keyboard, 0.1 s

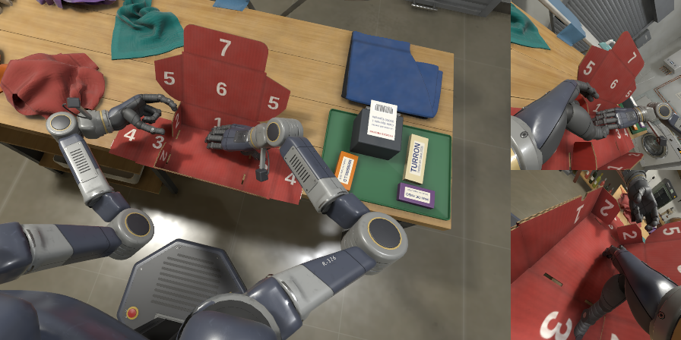R -19 832 337, 0 100 10, -98 -2 21, 96, tips 19 -35 107, 18 126 109, 3 128 109, -12 128 107, -30 122 87. L -199 713 382, 95 13 -29, -28 -10 -96, 64, tips 15 -8 124, 24 -86 125, 6 -88 125, -10 -40 66, -22 -39 60. Base. Camera 1610, 4 95 32, 100 -5 0

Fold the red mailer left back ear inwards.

L> d4 f1 x6 thumb 0 -6 0 index 0 3 0 middle 0 3 0 ring 0 1 -1
